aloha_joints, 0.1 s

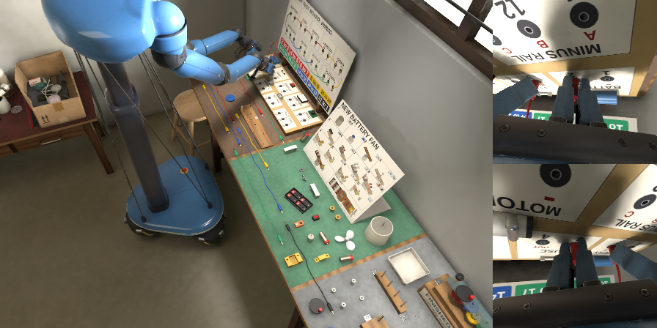R joints -35 37 39 -3 -36 5, 650 178 46, 55 35 -76, -54 84 0, 10. L joints 14 17 73 30 -61 -50, 650 260 46, 58 -30 -76, 46 89 0, 10. Torso joints 731. Base. Camera -70 -1268 1339, 23 56 -80, 93 -37 0
[0.246, 0.289, 1.272, 0.517, -1.057, -0.871, 0.11, -0.614, 0.653, 0.675, -0.057, -0.622, 0.083, 0.11, 0.731, 0.000, 0.000, 0.000]

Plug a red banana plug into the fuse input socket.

[0.244, 0.290, 1.279, 0.507, -1.068, -0.861, 0.23, -0.613, 0.651, 0.686, -0.045, -0.639, 0.076, 0.23, 0.730, 0.000, 0.000, 0.000]
